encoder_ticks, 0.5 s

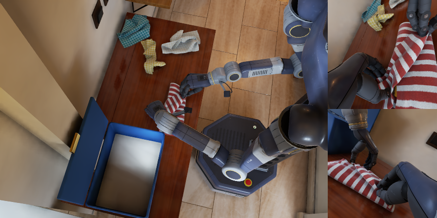R joints -3 -23 -17 105 11 -15 -7, 414 -23 41, 44 32 -84, 84 19 51, 0, tips 14 39 124, 21 50 126, 3 49 125, -13 47 121, -28 49 110. L joints 28 22 -43 83 38 -70 -39, 503 90 15, 0 0 -100, -62 78 0, 35, tips 15 -21 124, 21 -72 125, 4 -71 125, -13 -71 121, -28 -75 110. Torso joints 619. Base. Camera 401 538 1233, 7 -37 -93, -97 -23 2
2016,1792,1858,3240,2168,1877,1974,0,14,39,124,21,50,126,3,49,125,-13,47,121,-28,49,110,2369,2303,1559,2987,2481,1257,1603,35,15,-21,124,21,-72,125,4,-71,125,-13,-71,121,-28,-75,110,619,0,0,2048

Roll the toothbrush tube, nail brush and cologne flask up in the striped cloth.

2016,1793,1857,3240,2168,1877,1974,0,19,70,109,19,31,117,5,40,121,-13,47,122,-28,49,110,2384,2290,1561,2994,2478,1248,1588,21,15,-29,124,21,-63,125,4,-63,125,-13,-63,121,-28,-66,110,619,0,0,2048
